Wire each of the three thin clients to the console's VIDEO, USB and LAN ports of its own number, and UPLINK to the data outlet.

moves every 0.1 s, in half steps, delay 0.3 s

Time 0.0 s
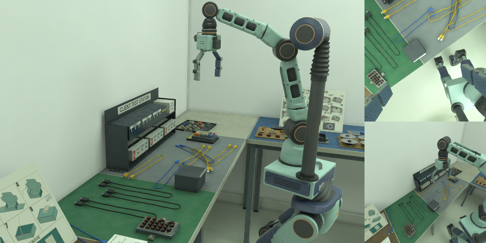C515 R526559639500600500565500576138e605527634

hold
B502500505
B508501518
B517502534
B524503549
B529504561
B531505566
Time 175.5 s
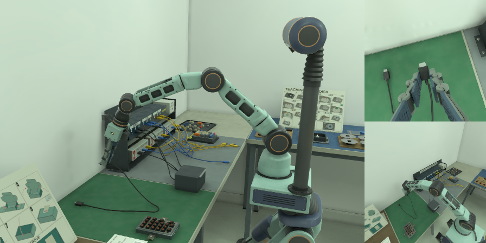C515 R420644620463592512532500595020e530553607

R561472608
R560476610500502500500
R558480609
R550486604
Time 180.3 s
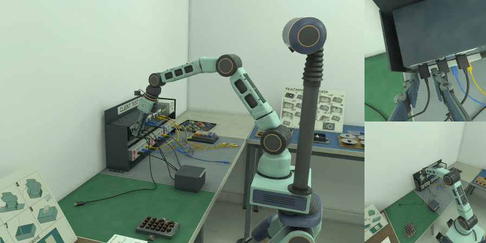C515 R446630678463592513534500594030e548543631

R469514403501482503500
R455530391501478503500
R448536392501474503500
R442542394500472504500
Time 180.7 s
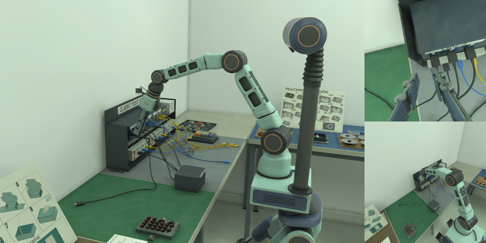C515 R447626667462592511529500596030e552539626

R441544397499470506500
R440546395499468506500
R441544402500468504500
R446540413500472504500
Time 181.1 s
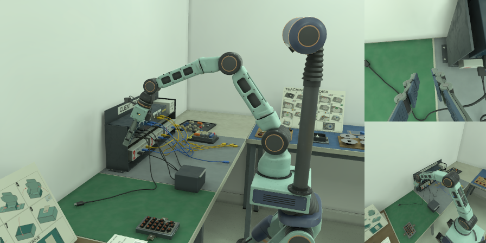C515 R436634644458591505511500599030e547541622

R455534430500478504500
R470522453498486504500
R477518461498488504500
R469524455498484504500
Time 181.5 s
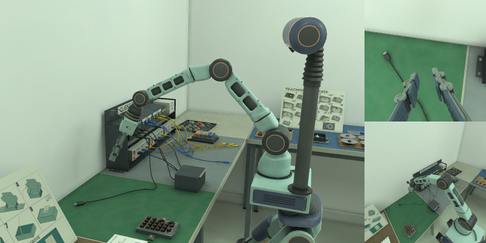C515 R424643623455589495488500599030e537549620

R457536435498480504500
R444546417498478504500
R441550409500476504500
R440554411500478504500
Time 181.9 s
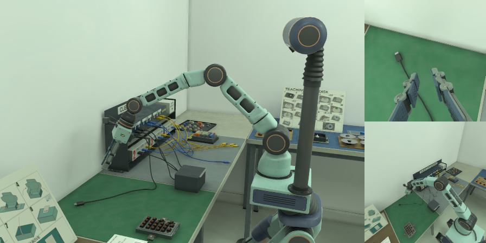C515 R417648612455588489477500597030e531554620

R450546427498484504500
R467534451498490504500
R482522473498494504500
R492510489
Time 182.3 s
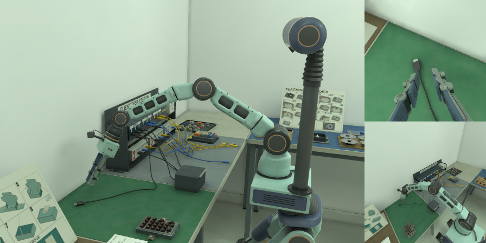C515 R405659594455587481461500592030e519569615

hold
hold
hold
R500510500
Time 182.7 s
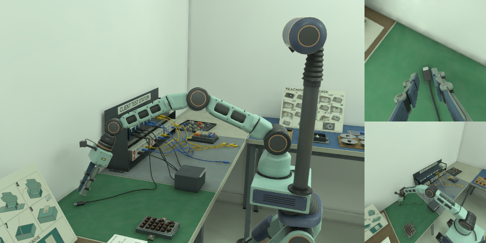C515 R400665587455587478456500590030e514577613

R500522500
R499534502
R499538502
R500534500
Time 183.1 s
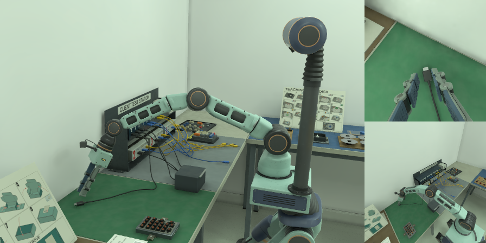C515 R400666587455586478456500590030e514577613

R500526500500502500500
R500520500
R500516500
R500510500
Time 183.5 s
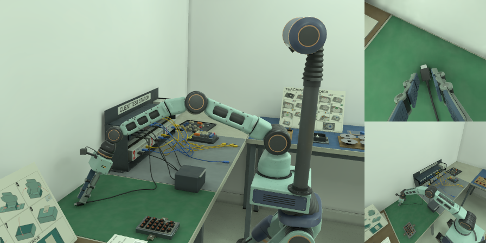C515 R400673587455586478456500590030e513580613

R500504500500500500470
hold
hold
hold
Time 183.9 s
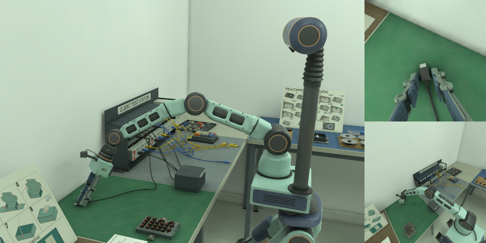C515 R400676587455586478457500590030e512582613

hold
hold
hold
hold
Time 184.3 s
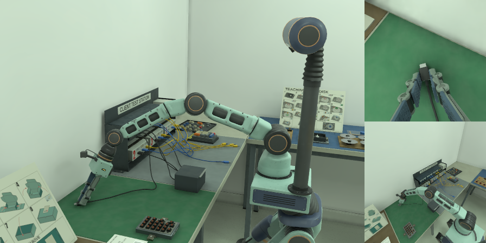C515 R400676587455586478457500590020e512582613

R512494502
R525482508
R548464525500504500500
R573454538500510500500
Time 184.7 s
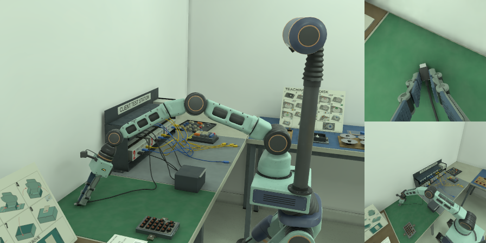C515 R400676587455586478457500590020e512582613

R590452549501514498500
R599456556501514498500
R600462563499516497500
R600464568499518497500
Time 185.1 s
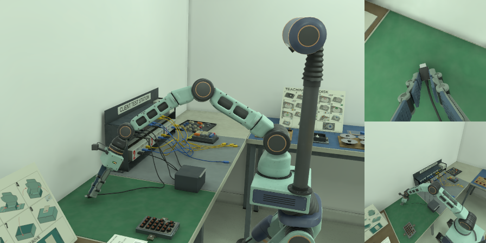C515 R412668593453586480461500592020e520568617

R597466568501520498500
R598468571501522498500
R594472576499522497500
R591476581499522497500
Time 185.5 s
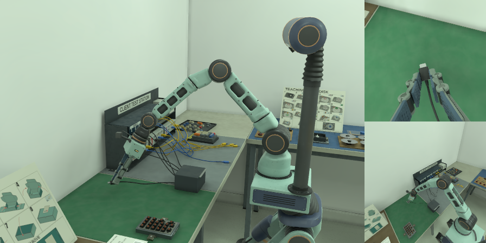C515 R436659608450586488476500597020e541545621

R590478583501522498500
R588480586501524498500
R585482589501522498500
R582486594500522500500
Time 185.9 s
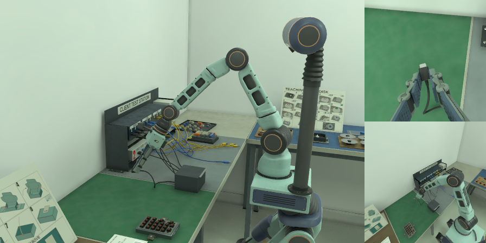C515 R454654623449586495490500600020e554537623

R580488598500522500500
R576490598501522498500
R572494600501522498500
R567496605500520500500
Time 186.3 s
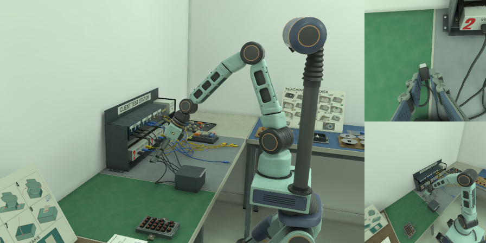C515 R473650643449586504507500600020e570531623

R564500607500518500500
R559502607500518500500
R552506604501516498500
R544506593501512498500
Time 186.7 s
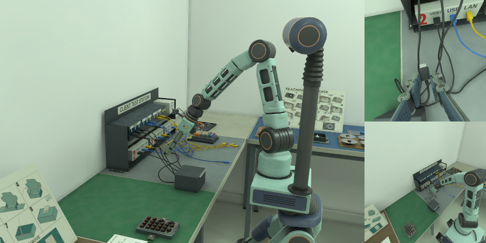C515 R488648665450586511522500597020e580529626

R535504568500510500500
R524502541
R510500519
hold
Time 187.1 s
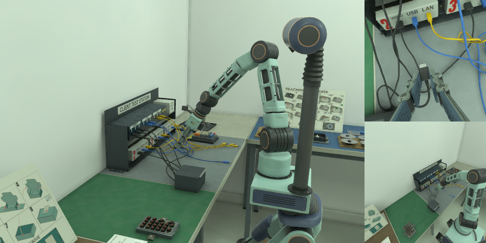C515 R499650686452586516532500595020e584530633

hold
hold
hold
B501499500
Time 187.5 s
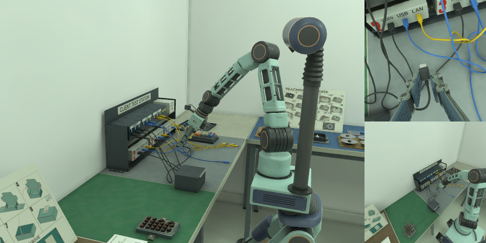C515 R501650690452586517534500594020e586531635

B501496500
B501492500
B500488500
R500500500 B500484500
B501481500
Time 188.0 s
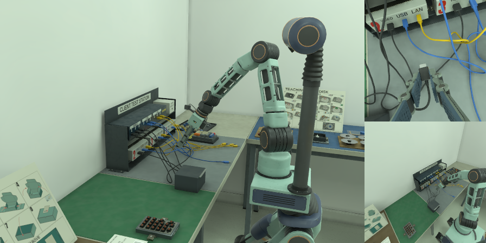C515 R501650690452586517534500594020e585531635

B502478500
B502475500
B501473500
B501471500
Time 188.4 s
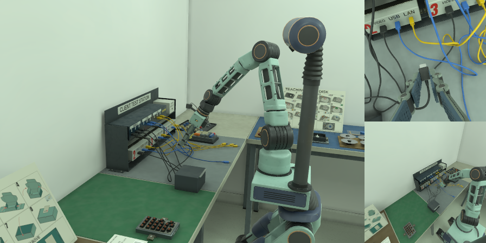C515 R503650697452586517534500594020e587531642

B502468500
B503466500
B502464500
B502463500
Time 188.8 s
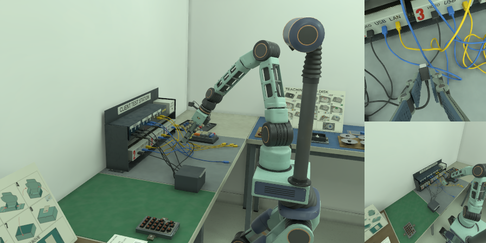C515 R507650709452586517534500594020e591531653

B502462499
B502461499
B502461500
B503461500
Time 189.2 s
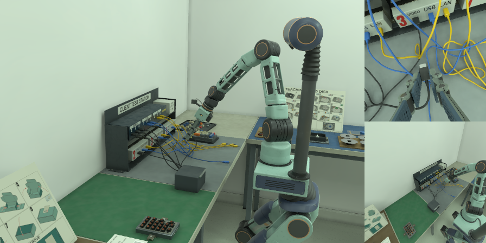C515 R511650724452586517534500594020e595531668

B503461500
B502462500
B502464500
B502465500
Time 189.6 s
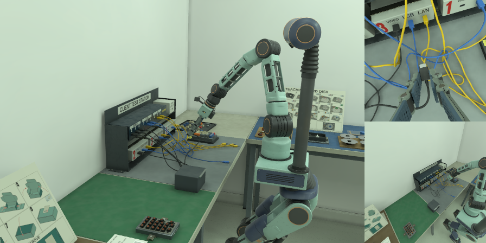C515 R516650741452586517534500594020e600531684

B502467500
B502468500
B502470500
B502473500
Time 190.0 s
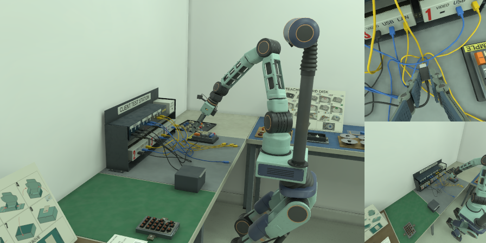C515 R521650756452586517534500594020e605531699

B501476500
B501479500
B501482500
B501486500
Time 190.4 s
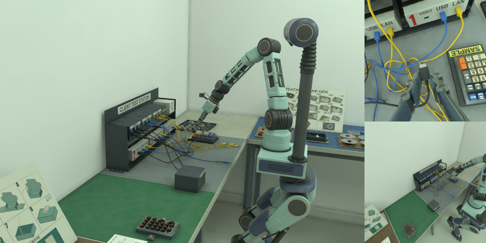C515 R524650768452586517534500594020e608531712

B501489500
B500493500
B500496500
hold
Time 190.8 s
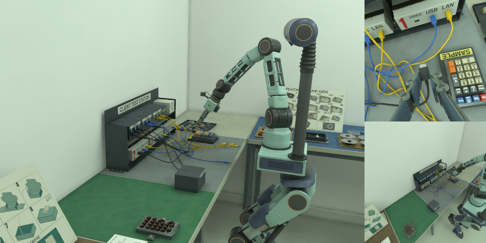C515 R526650775452586517534500594020e611531719

hold
hold
hold
R497500501
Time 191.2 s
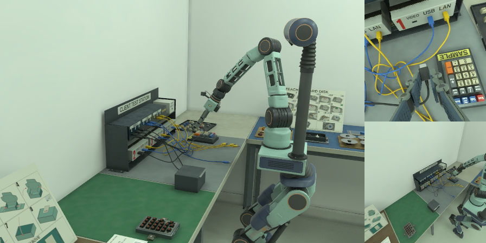C515 R527650776452586517534500594020e611531722

R489504503
R480506508
R476506508
R478504509
R481504506
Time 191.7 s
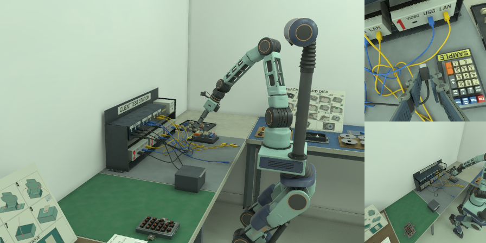C515 R525650776452586517534500594020e610532723

R480504508
R481504506
R483506507
R481504506
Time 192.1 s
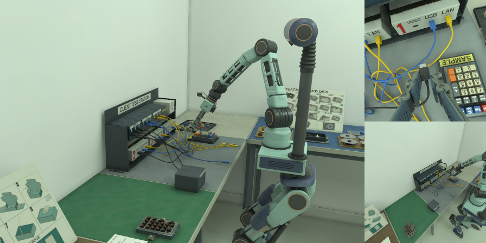C515 R521651778452586517534500594020e607533725

R480504508
R480506508
R481506506
R481504506
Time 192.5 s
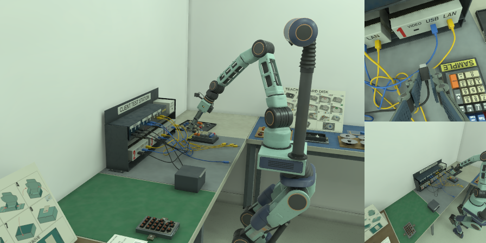C515 R517652779452586517534500594020e604535727

R480504508
R480506508
R479506510
R475508509
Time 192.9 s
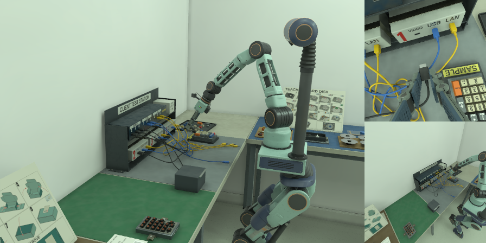C515 R513653781452586517534500594020e601536729

R468510510
R449516516
R437520521
R447520520
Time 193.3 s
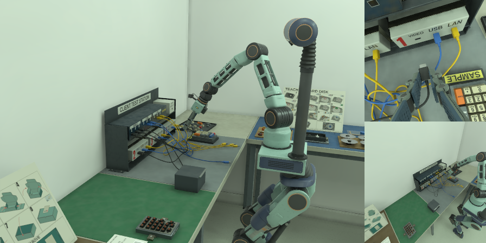C515 R507655783452586517534500594020e595540732

R463512515
R481506506502500501500
hold
hold
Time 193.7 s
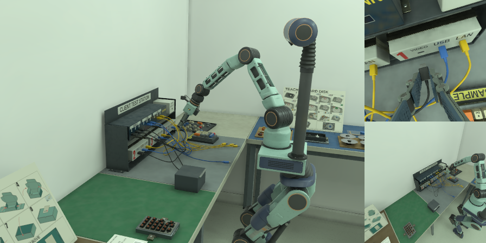C515 R497659787452586517534501594020e587545735

hold
hold
hold
R499500502
